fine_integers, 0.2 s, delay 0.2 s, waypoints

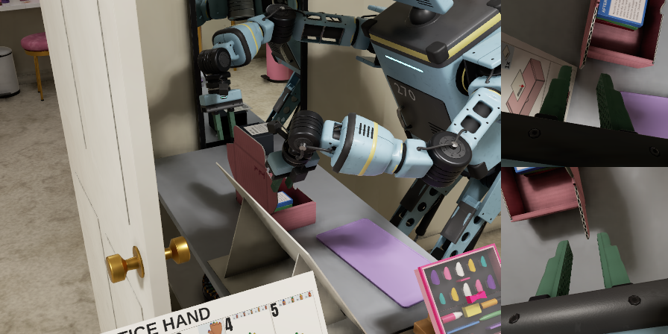R 642 -152 193, -1 28 -96, 100 5 0, 28. L 628 175 184, 3 -52 -85, -100 -5 0, 28. Base. Camera 1192 1344 875, -34 -83 -44, -92 40 -3
64224,-15246,19270,-20160,-21143,-2936,2794,62811,17544,18359,19611,-18675,5544,2819,0,0,0

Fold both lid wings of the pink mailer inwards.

64197,-14335,15515,-20209,-21077,-2902,7,63077,15359,15144,19675,-18568,5567,34,-27,37,2
